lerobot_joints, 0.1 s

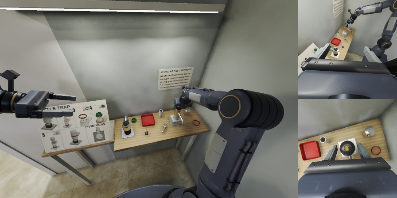R joints -9 23 -24 92 -13 34 2, 572 -340 167, 47 -7 -88, -15 -99 0, 66. L joints 5 -1 -15 85 46 95 94, 398 236 425, 24 -87 -43, -94 -32 12, 110. Torso joints 458. Base. Camera 57 -15 684, 77 -14 -62, -17 -98 0
{"right_j1.pos": -9.3, "right_j2.pos": 23.2, "right_j3.pos": -23.8, "right_j4.pos": 92.3, "right_j5.pos": -13.0, "right_j6.pos": 33.8, "right_j7.pos": 1.9, "right_grip.pos": 60, "left_j1.pos": 5.2, "left_j2.pos": -1.3, "left_j3.pos": -15.4, "left_j4.pos": 85.0, "left_j5.pos": 45.6, "left_j6.pos": 95.1, "left_j7.pos": 94.1, "left_grip.pos": 100, "t1.pos": 457.9, "forward.pos": 0.0, "left.pos": 0.0, "turn_left.pos": 0.0}

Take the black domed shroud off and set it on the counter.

{"right_j1.pos": -9.2, "right_j2.pos": 23.1, "right_j3.pos": -23.8, "right_j4.pos": 92.2, "right_j5.pos": -13.0, "right_j6.pos": 34.0, "right_j7.pos": 1.8, "right_grip.pos": 23, "left_j1.pos": 5.2, "left_j2.pos": -1.2, "left_j3.pos": -15.4, "left_j4.pos": 85.0, "left_j5.pos": 45.6, "left_j6.pos": 95.1, "left_j7.pos": 94.1, "left_grip.pos": 100, "t1.pos": 457.9, "forward.pos": -0.1, "left.pos": 0.1, "turn_left.pos": 0.0}
